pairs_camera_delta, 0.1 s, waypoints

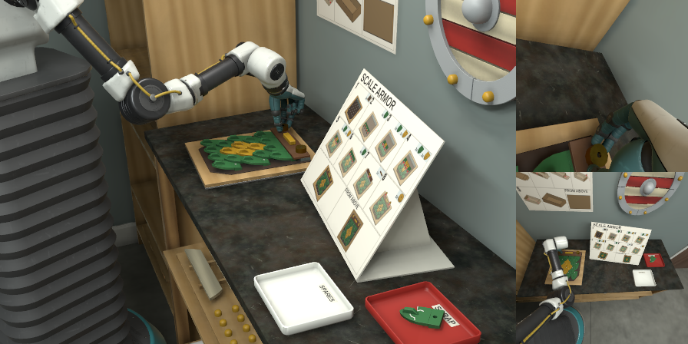R 66 -125 1828, 4 90 44, 47 -41 78, 20, tips 14 28 124, 24 64 125, 6 64 125, -10 40 61, -21 40 55. Base. Camera 748, -4 -90 -44

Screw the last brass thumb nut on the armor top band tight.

position x=-1 y=+0 z=+0 rotation rx=+1.7 ry=+31.6 rz=+15.2 grip=-15 thumb thumb_x=+2 thumb_y=+10 thumb_z=-3 index index_x=-1 index_y=-6 index_z=-2 middle middle_x=+0 middle_y=-6 middle_z=-2 ring ring_x=+0 ring_y=+0 ring_z=-2 little little_x=+0 little_y=+0 little_z=-3 | base forward=+0 left=+0 turn_left=+0.0
